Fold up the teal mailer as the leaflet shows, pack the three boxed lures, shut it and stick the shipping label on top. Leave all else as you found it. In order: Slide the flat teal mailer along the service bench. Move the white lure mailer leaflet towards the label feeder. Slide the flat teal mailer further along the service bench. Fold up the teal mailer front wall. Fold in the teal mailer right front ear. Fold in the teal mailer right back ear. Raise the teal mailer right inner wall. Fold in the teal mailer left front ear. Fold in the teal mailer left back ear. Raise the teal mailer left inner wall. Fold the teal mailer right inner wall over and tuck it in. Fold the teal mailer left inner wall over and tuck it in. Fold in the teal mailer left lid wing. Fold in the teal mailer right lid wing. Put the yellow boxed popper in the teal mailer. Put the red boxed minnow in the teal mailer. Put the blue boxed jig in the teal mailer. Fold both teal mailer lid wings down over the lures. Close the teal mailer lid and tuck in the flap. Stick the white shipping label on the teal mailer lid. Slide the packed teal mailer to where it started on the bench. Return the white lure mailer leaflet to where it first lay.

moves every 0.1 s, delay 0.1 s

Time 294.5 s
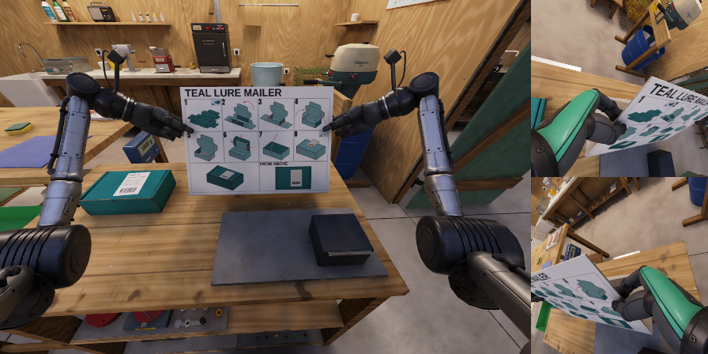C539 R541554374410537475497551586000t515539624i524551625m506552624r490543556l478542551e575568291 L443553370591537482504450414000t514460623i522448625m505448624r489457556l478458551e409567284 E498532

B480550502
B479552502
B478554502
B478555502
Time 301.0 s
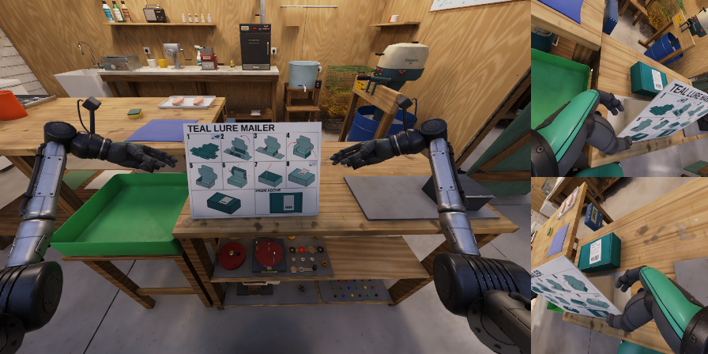C539 R557576365410537475497551586052t515514624i524580625m506580625r490540566l478540559e584579281 L420575360591538483505450414049t515485624i524421626m506421625r490460566l478461559e403576273 E498532

R517487460t500494500i500505500m500506500e522510472 L485487459t500507500i500493500m500493500e483511472
R510490465e521507473 L491490464e481506471
R505494479i500503500 L496494478e487502481
R502497492 Le495500493
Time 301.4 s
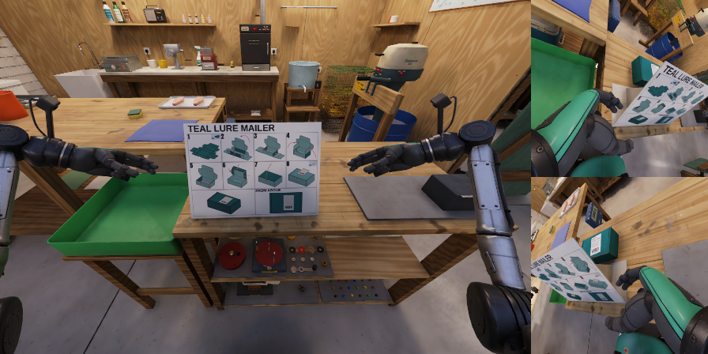C538 R563571350410537475497551586064t515507625i524586625m506587625r490540566l478540559e594584269 L414570345591538483505450413064t514492624i524414626m506414625r490460566l478461559e395581261 E498532

hold
hold
hold
hold
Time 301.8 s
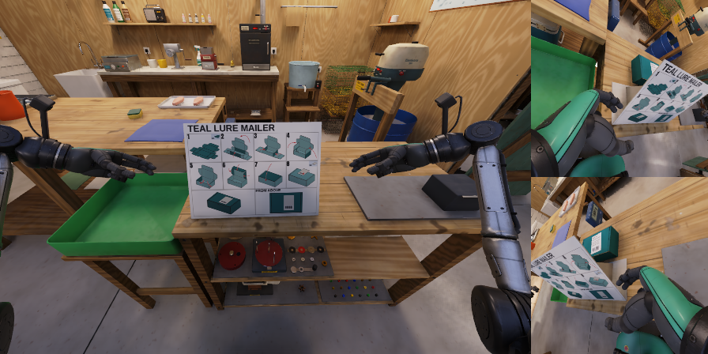C539 R563571350410537475497551586064t515507625i524586625m506587625r490540566l478540559e594584268 L415570344591538483504450414064t514493624i524414626m506414625r490460566l478461559e394580260 E498532

hold
L501500499
hold
hold
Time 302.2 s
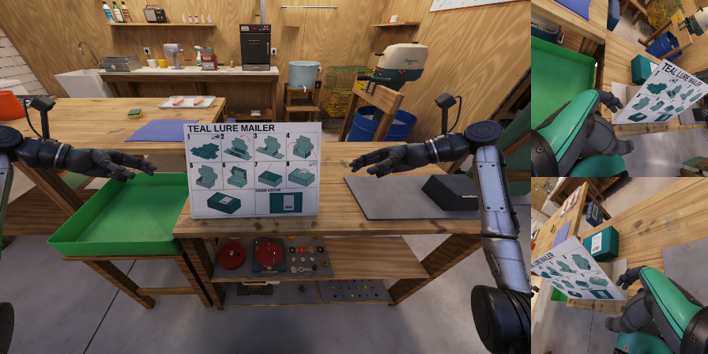C539 R563571350410537475496551586064t515507625i524586625m506587625r490540566l478540559e594584269 L415570344591538483504450414064t514493624i524414626m506414625r490460566l478461559e395580260 E498532

hold
hold
hold
hold
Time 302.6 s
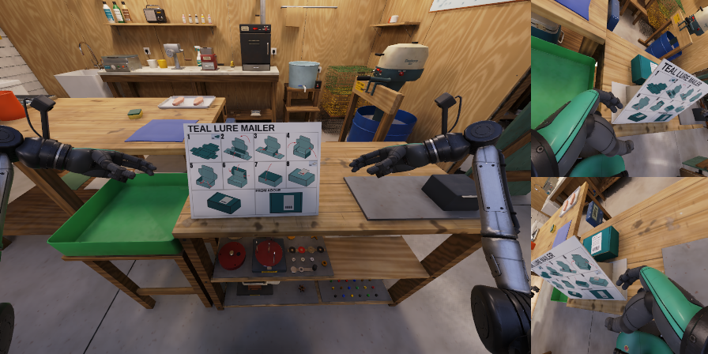C539 R563571350410537475496551586064t515507625i524586625m506587625r490540566l478540559e594584269 L415570344591538483504450414064t514493624i524414626m506414625r490460566l478461559e395581260 E498532

R500500500
hold
hold
hold
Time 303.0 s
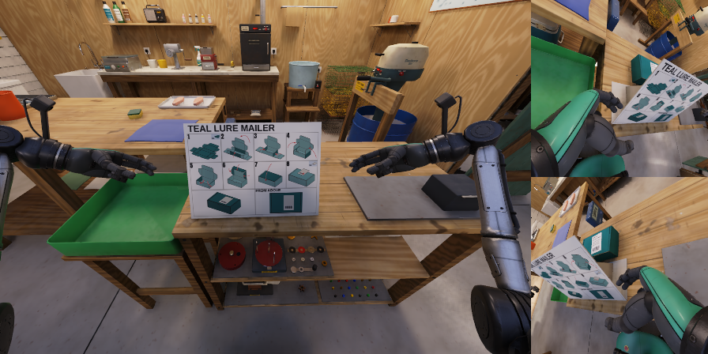C539 R563571350410537475496551586064t515507625i524586625m506587625r490540566l478540559e594584269 L415570344591538483504450414064t514493624i524414626m506414625r490460566l478461559e395581260 E498532

done
